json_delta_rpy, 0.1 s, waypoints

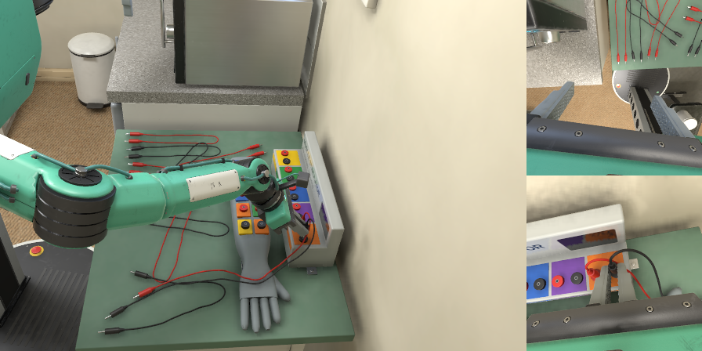R 807 -72 118, 63 15 -76, 22 -97 -1, 11. L 321 329 411, 0 0 -100, 0 -100 0, 110. Camera 731 -821 931, -2 74 -67, 99 12 10

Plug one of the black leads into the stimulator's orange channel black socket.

{"right": {"position": {"x": 0.0, "y": -0.7, "z": -7.7}, "rotation": {"roll": -0.2, "pitch": -0.4, "yaw": 0.0}, "grip": 0.00}, "left": {"position": {"x": 0.0, "y": -0.2, "z": -0.3}, "rotation": {"roll": 0.1, "pitch": -0.1, "yaw": 0.0}}}
